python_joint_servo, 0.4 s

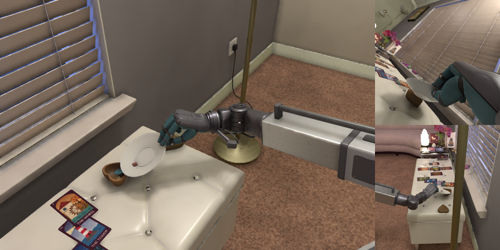R joints 2 77 186 98 -59 -103, 810 180 106, 42 68 -60, 35 49 80, 0, tips 15 39 121, 24 50 120, 7 50 124, -8 28 69, -16 29 62. Torso joints 201. Camera 294 622 700, 54 -57 -62, -73 -69 -1
arm.servo_j([0.029, 1.351, 0.186, 1.713, -1.038, -1.801])
arm.gripper.move(0.000)
arm.move_thumb(0.015, 0.039, 0.121)
arm.move_index(0.024, 0.050, 0.120)
arm.move_middle(0.007, 0.050, 0.124)
arm.move_ring(-0.008, 0.028, 0.069)
arm.move_little(-0.016, 0.029, 0.062)
torso.move(0.201)

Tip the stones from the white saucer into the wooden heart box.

arm.servo_j([-0.011, 1.493, 0.206, 1.305, -1.023, -1.529])
arm.move_thumb(0.021, 0.076, 0.099)
arm.move_index(0.019, 0.036, 0.113)
arm.move_middle(0.004, 0.030, 0.110)
arm.move_ring(-0.008, 0.028, 0.066)
arm.move_little(-0.015, 0.029, 0.064)
